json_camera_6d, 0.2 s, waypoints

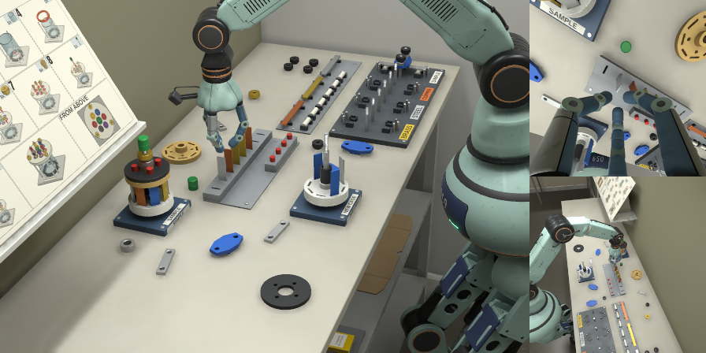R -87 -73 1764, 5 85 52, 36 -51 78, 19, tips 0 -18 147, 16 9 146, -15 9 147. Base. Camera 977, -4 -85 -52
{"arm": {"position": [-0.087, -0.073, 1.764], "rotation": [-0.930, -0.148, 0.336, 0.363, -0.505, 0.783], "gripper": 0.019, "thumb": [0.000, -0.018, 0.147], "index": [0.016, 0.009, 0.146], "middle": [-0.015, 0.009, 0.147]}, "base": [0.000, 0.000, 0.000]}

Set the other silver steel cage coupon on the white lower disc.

{"arm": {"position": [-0.094, -0.068, 1.771], "rotation": [-0.930, -0.157, 0.332, 0.365, -0.504, 0.783], "gripper": 0.019, "thumb": [0.000, -0.018, 0.146], "index": [0.015, 0.009, 0.146], "middle": [-0.015, 0.009, 0.147]}, "base": [0.000, 0.000, 0.000]}
